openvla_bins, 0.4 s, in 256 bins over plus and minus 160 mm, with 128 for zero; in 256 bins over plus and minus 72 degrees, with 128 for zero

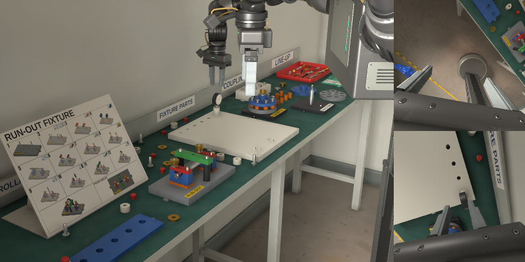R 81 -197 2236, 0 93 36, -76 -23 60, 36. L 111 -107 1194, 0 93 37, 2 -37 93, 110. Base. Camera 781, 0 -93 -37

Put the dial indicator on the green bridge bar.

130 130 141 128 121 125 84 128 128 128 128 128 128 255 128 128 128
